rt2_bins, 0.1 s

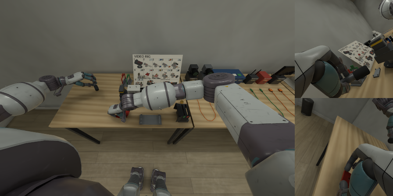R 387 273 28, 1 0 -100, 13 99 0, 16, tips 25 33 134, 26 83 135, 9 56 79. L 590 515 156, 40 -50 -77, -47 61 -64, 14, tips 22 -39 153, 34 -74 155, 9 -74 154. Base. Head 8 54. Camera 101 10 718, 58 8 -81, 14 -99 0

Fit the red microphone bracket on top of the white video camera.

0 129 128 148 128 128 128 252 128 128 128 128 128 128 128 128 128 128 128 128 128 128 128 255 128 128 128 128 128 128 128 128 128 128 128 128 128 128
